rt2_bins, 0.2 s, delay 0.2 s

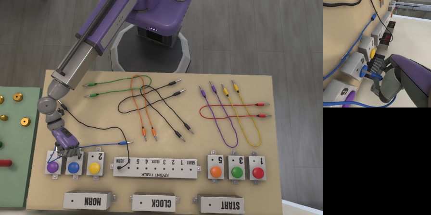R 842 17 97, 86 3 -50, -4 100 0, 0, tips 18 36 105, 19 57 103, 7 33 70, -8 28 64, -17 31 56. Base. Camera 718 388 1120, -21 -9 -97, -38 92 0

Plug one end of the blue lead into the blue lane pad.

0 128 128 128 127 128 128 255 128 127 128 128 128 128 128 128 129 128 128 128 128 128 129 128 128 128
